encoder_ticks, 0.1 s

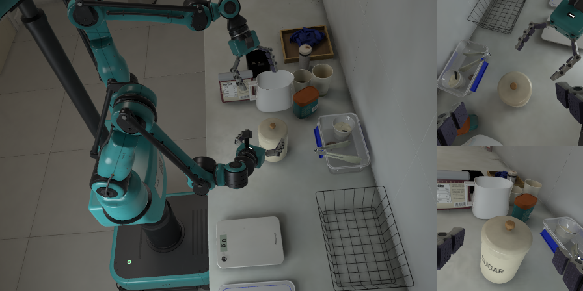R joints 6 28 158 64 72 98, 518 -12 197, 40 82 -42, 90 -44 0, 116. L joints 8 0 107 32 76 110, 519 110 341, 30 -49 -82, -85 -53 0, 116. Torso joints 150. Camera 468 -854 1345, -8 58 -81, 99 -3 -12
2119,2367,3849,2774,2870,3167,116,2136,2050,3271,2418,2917,3299,116,150

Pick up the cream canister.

2118,2375,3857,2774,2869,3167,116,2135,2051,3277,2417,2916,3300,116,127
